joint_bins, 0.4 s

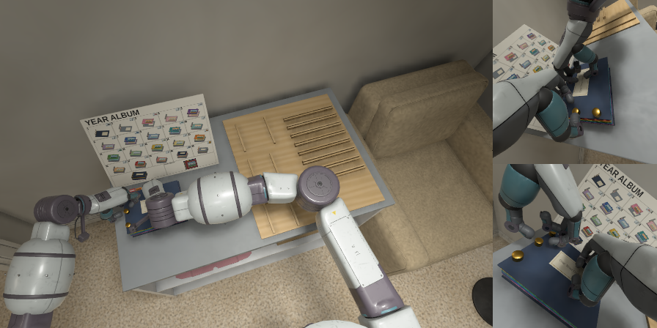R joints 133 -1 -93 84 58 -78 80, 767 319 52, 2 3 -100, 98 18 2, 8, tips 24 39 129, 27 80 131, 9 54 85. L joints 124 70 -78 89 114 -70 -45, 764 433 76, 0 -1 -100, -49 87 -1, 15, tips 24 -34 133, 26 -83 135, 9 -54 93. Torso joints 239. Base. Camera 341 113 1080, 42 -12 -90, -29 -96 0

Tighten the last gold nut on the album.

128 128 128 128 128 128 128 23 128 128 128 128 128 128 128 128 128 128 149 127 163 96 153 199 32 128 128 128 128 128 128 128 128 128 128 128 128 128
